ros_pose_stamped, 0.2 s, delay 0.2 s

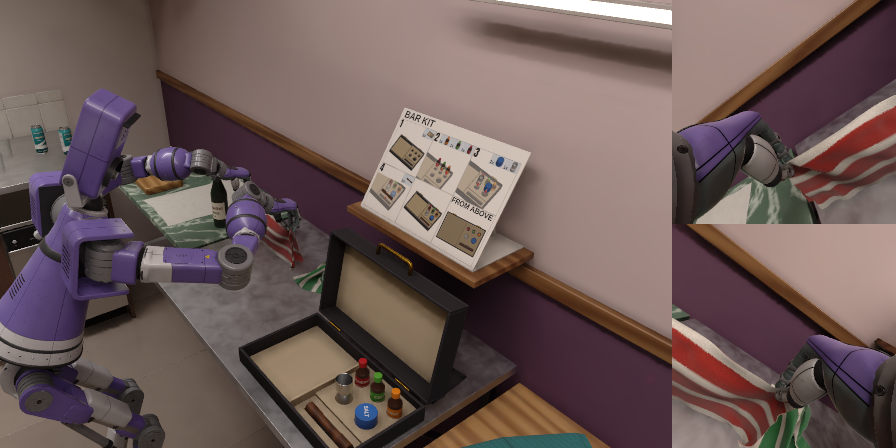R 663 -87 173, 27 0 -96, 96 0 27, 0, tips 14 39 124, 19 51 126, 4 50 125, -13 47 122. L 662 206 173, 26 0 -96, -96 0 -26, 0, tips 15 -37 124, 21 -52 125, 5 -50 126, -12 -47 122. Base. Camera -170 -1491 1077, 51 71 -48, 81 -59 0
right_pose: {position: {x: 0.6633, y: -0.0869, z: 0.1734}, orientation: {x: 0.699, y: 0.702, z: 0.096, w: 0.096}}
right_gripper: {position: 0.0000}
right_thumb: {thumb_x: 0.0135, thumb_y: 0.0393, thumb_z: 0.1244}
right_index: {index_x: 0.0190, index_y: 0.0511, index_z: 0.1257}
right_middle: {middle_x: 0.0035, middle_y: 0.0498, middle_z: 0.1247}
right_ring: {ring_x: -0.0127, ring_y: 0.0469, ring_z: 0.1218}
left_pose: {position: {x: 0.6624, y: 0.2063, z: 0.1725}, orientation: {x: -0.702, y: 0.699, z: -0.094, w: 0.093}}
left_gripper: {position: 0.0000}
left_thumb: {thumb_x: 0.0153, thumb_y: -0.0372, thumb_z: 0.1241}
left_index: {index_x: 0.0206, index_y: -0.0517, index_z: 0.1248}
left_middle: {middle_x: 0.0048, middle_y: -0.0497, middle_z: 0.1259}
left_ring: {ring_x: -0.0122, ring_y: -0.0469, ring_z: 0.1220}
base: {forward: 0.0000, left: 0.0000, turn_left: 0.000}

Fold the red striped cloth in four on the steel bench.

right_pose: {position: {x: 0.6578, y: -0.0866, z: 0.1912}, orientation: {x: 0.701, y: 0.703, z: 0.085, w: 0.085}}
right_gripper: {position: 0.0002}
right_thumb: {thumb_x: 0.0176, thumb_y: 0.0617, thumb_z: 0.1151}
right_index: {index_x: 0.0194, index_y: 0.0374, index_z: 0.1201}
right_middle: {middle_x: 0.0040, middle_y: 0.0452, middle_z: 0.1221}
right_ring: {ring_x: -0.0127, ring_y: 0.0472, ring_z: 0.1216}
left_pose: {position: {x: 0.6572, y: 0.2065, z: 0.1911}, orientation: {x: -0.703, y: 0.700, z: -0.087, w: 0.088}}
left_thumb: {thumb_x: 0.0172, thumb_y: -0.0584, thumb_z: 0.1159}
left_index: {index_x: 0.0196, index_y: -0.0416, index_z: 0.1198}
left_middle: {middle_x: 0.0049, middle_y: -0.0422, middle_z: 0.1223}
left_ring: {ring_x: -0.0122, ring_y: -0.0472, ring_z: 0.1220}
base: {forward: -0.0001, left: 0.0000, turn_left: 0.000}
